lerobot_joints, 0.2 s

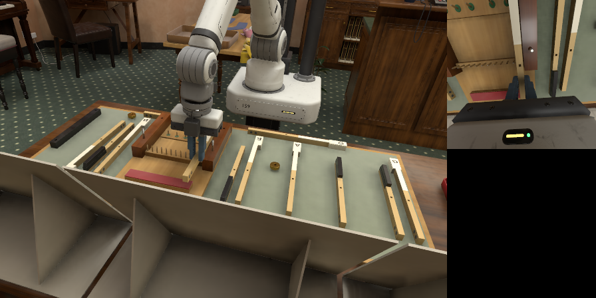R joints 8 35 97 0 48 -9, 617 -82 83, 0 0 -100, 0 100 0, 12. Torso joints 513. Base. Camera 1230 125 529, -81 -19 -55, -25 97 4
{"j1.pos": 8.4, "j2.pos": 35.4, "j3.pos": 96.8, "j4.pos": 0.1, "j5.pos": 47.7, "j6.pos": -8.6, "grip.pos": 11, "t1.pos": 512.9, "forward.pos": 0.0, "left.pos": 0.0, "turn_left.pos": 0.0}

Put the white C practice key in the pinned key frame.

{"j1.pos": 8.4, "j2.pos": 35.8, "j3.pos": 96.9, "j4.pos": 0.1, "j5.pos": 47.2, "j6.pos": -8.6, "grip.pos": 0, "t1.pos": 512.9, "forward.pos": 0.0, "left.pos": 0.0, "turn_left.pos": 0.0}
